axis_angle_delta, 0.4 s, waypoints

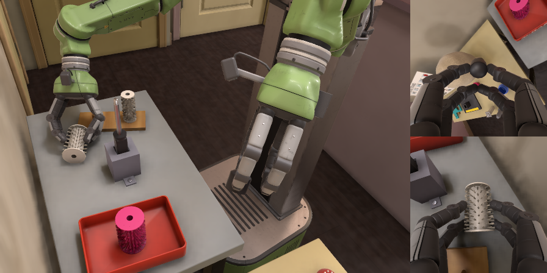R 558 -51 30, 32 59 -74, 88 -48 0, 34, tips 18 -25 146, 18 25 146, -18 28 146, -18 -27 146. L 444 383 251, 51 26 -82, -59 -58 -56, 23, tips 18 19 147, 18 -20 146, -18 -7 142, -18 5 142. Base. Camera 682 576 591, -46 -58 -67, -82 56 7

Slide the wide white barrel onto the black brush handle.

right position: 0.0 0.0 0.0; rotation: -0.30 0.01 0.95 0.7; gripper: 1.9; thumb: 0.0 0.7 -0.2; index: 0.0 -1.3 -0.4; middle: 0.0 -1.4 -0.3; ring: 0.0 1.4 -0.4
left position: 0.0 0.0 0.0; rotation: -0.68 0.73 -0.11 0.4; gripper: 0.8; thumb: 0.0 -1.3 -0.5; index: -0.2 1.9 -0.8; middle: 0.0 0.4 -0.2; ring: 0.0 -0.4 -0.2
base: 0.0 0.0 0.0
